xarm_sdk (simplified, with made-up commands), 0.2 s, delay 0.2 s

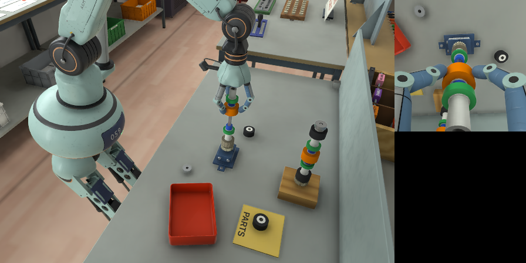R 475 18 212, 0 0 -100, 54 84 0, 41, tips 0 -29 147, 23 14 146, -25 15 147. Base. Camera 621 -718 745, -25 72 -65, 94 33 1
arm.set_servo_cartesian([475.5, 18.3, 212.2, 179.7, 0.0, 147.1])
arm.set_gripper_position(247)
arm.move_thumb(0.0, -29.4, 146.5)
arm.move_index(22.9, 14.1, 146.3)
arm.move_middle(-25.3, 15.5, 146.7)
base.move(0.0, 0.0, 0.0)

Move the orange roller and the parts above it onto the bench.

arm.set_servo_cartesian([475.5, 18.3, 236.5, 179.8, 0.0, 147.0])
arm.set_gripper_position(154)
arm.move_thumb(0.0, -23.4, 144.5)
arm.move_index(16.9, 11.1, 144.3)
arm.move_middle(-17.3, 7.5, 143.7)
